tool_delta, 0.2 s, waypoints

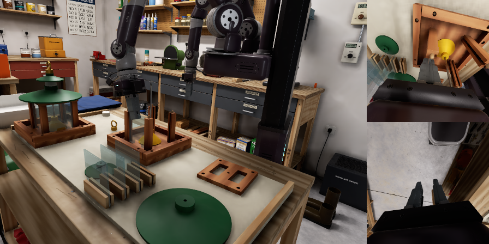R 50 263 1356, 0 100 0, -26 0 -97, 28. L -149 239 773, 22 96 -20, 66 0 75, 3. Base. Camera 1175, 2 31 95, 100 -7 0

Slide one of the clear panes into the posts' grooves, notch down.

R500500500 L500500502500500500497 B500500500
